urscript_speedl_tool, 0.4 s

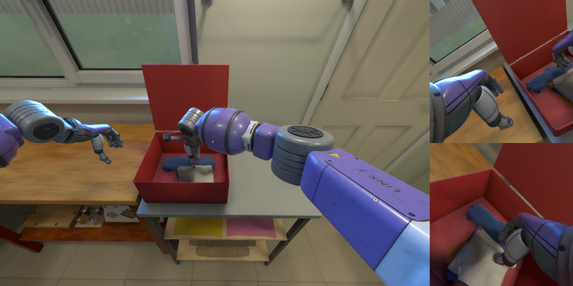R -89 490 436, 6 96 -26, -21 26 94, 32, tips 15 24 124, 21 70 126, 4 70 125, -13 71 122. L -341 387 386, 8 100 0, -1 0 -100, 60, tips 15 -10 124, 21 -85 126, 4 -84 125, -13 -85 121. Base. Head 0 42. Camera 1442, 0 67 74, 100 0 0

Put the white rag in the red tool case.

speedl(in_tool([0.000, -0.006, -0.017, -0.02, 0.00, 0.02]), a=5) # right
rq_move(169) # right
set_thumb([0.000, 0.000, 0.000]) # right
set_index([0.000, 0.000, 0.000]) # right
set_middle([0.000, 0.000, 0.000]) # right
set_ring([0.000, 0.000, 0.000]) # right
speedl(in_tool([0.000, 0.000, 0.000, 0.00, 0.00, 0.00]), a=5) # left
rq_move(96) # left
set_thumb([0.000, 0.000, 0.000]) # left
set_index([0.000, 0.000, 0.000]) # left
set_middle([0.000, 0.000, 0.000]) # left
set_ring([0.000, 0.000, 0.000]) # left
set_base([0.000, 0.000, 0.000])
set_head([0.00, 0.00])
